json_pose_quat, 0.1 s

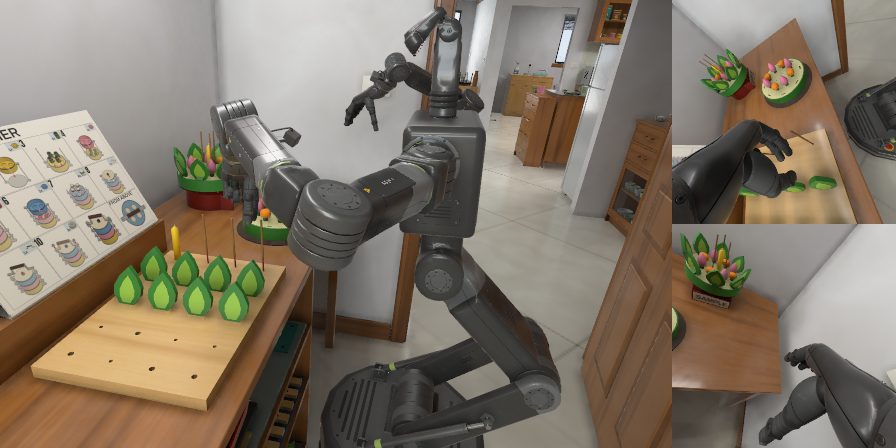R 282 -412 274, 1 0 -100, 93 -37 0, 96, tips 15 -12 123, 21 106 124, 4 106 125, -13 107 122, -28 104 102. L 383 276 187, -6 16 -98, -37 91 18, 20, tips 15 -29 125, 24 -65 125, 6 -64 125, -10 -40 66, -22 -39 60. Base. Camera 25 1026 536, 20 -89 -40, -97 -24 5
{"right": {"position": [0.282, -0.412, 0.274], "rotation": [0.001, 0.826, 0.563, 0.003], "gripper": 0.096, "thumb": [0.015, -0.012, 0.123], "index": [0.021, 0.106, 0.124], "middle": [0.004, 0.106, 0.125], "ring": [-0.013, 0.107, 0.122], "little": [-0.028, 0.104, 0.102]}, "left": {"position": [0.383, 0.276, 0.187], "rotation": [0.016, 0.190, -0.978, -0.087], "gripper": 0.020, "thumb": [0.015, -0.029, 0.125], "index": [0.024, -0.065, 0.125], "middle": [0.006, -0.064, 0.125], "ring": [-0.010, -0.040, 0.066], "little": [-0.022, -0.039, 0.060]}, "base": [0.000, 0.000, 0.000]}

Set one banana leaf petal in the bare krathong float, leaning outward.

{"right": {"position": [0.282, -0.412, 0.273], "rotation": [0.002, 0.826, 0.563, 0.002]}, "left": {"position": [0.369, 0.339, 0.174], "rotation": [0.012, 0.097, -0.988, -0.120], "thumb": [0.015, -0.030, 0.125], "middle": [0.007, -0.065, 0.125], "ring": [-0.010, -0.041, 0.066], "little": [-0.022, -0.040, 0.059]}}
